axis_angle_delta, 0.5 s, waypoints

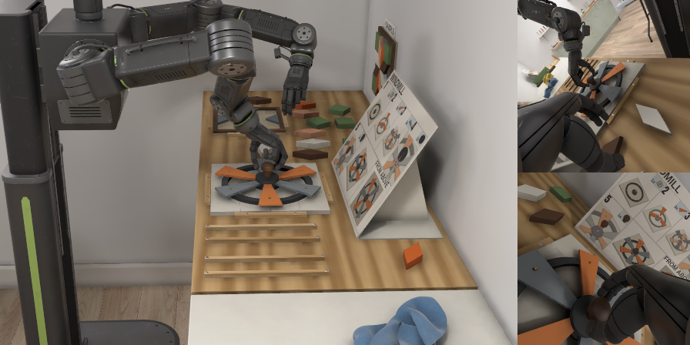R 463 -21 67, -1 0 -100, 100 2 -2, 37, tips 13 15 104, 20 64 105, 5 64 105, -8 34 54, -18 33 49. L 546 242 123, 0 -2 -100, 33 94 -2, 49, tips 13 -9 104, 20 -70 105, 6 -70 105, -9 -34 55, -18 -33 50. Base. Camera 339 -1679 787, 6 91 -41, 100 -6 1

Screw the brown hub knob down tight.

right position: 0.0 -0.1 0.0; rotation: 0.01 -0.02 1.00 33.7; gripper: 2.4; thumb: 0.0 0.7 0.0; index: 0.0 -0.6 0.0; middle: 0.0 -0.6 0.0; ring: 0.0 0.0 0.2; little: 0.0 0.0 0.2
left position: 0.0 0.0 0.0; rotation: 0.05 0.19 0.98 0.5; gripper: 4.9; thumb: 0.0 0.0 0.0; index: 0.0 0.0 0.0; middle: 0.0 0.0 0.0; little: 0.0 0.0 0.0
base: 0.0 0.1 0.0
